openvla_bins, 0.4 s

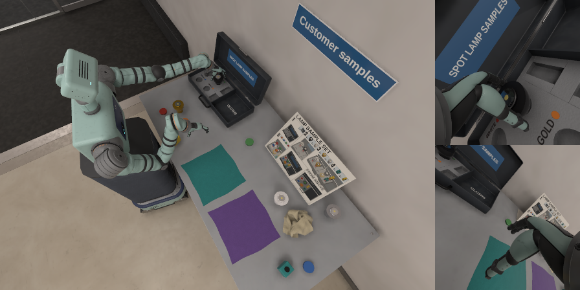R -107 -65 1147, 1 44 90, 95 -28 12, 81, tips 13 -10 103, 18 89 104, 3 90 105. L 5 -469 1486, 1 43 90, -95 28 -13, 81, tips 13 7 104, 18 -87 105, 3 -86 105. Base. Camera 1207, -2 -44 -90

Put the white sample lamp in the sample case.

128 128 128 128 128 128 255 128 128 128 128 128 128 128 128 128 118 115 90 128 130 129 255 128 129 127 128 127 127 128 126 128 128 128 128
